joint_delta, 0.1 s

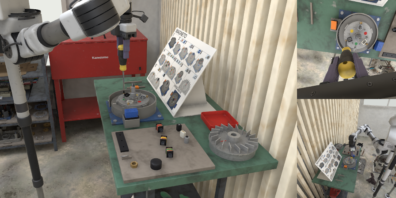R joints 41 110 -73 127 -63 92 53, 546 161 213, -2 -2 -100, 59 -80 1, 31. Torso joints 663. Base. Camera 636 -888 519, 1 90 -43, 100 0 2

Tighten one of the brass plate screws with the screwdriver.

R507504497502502485793493 B500500500
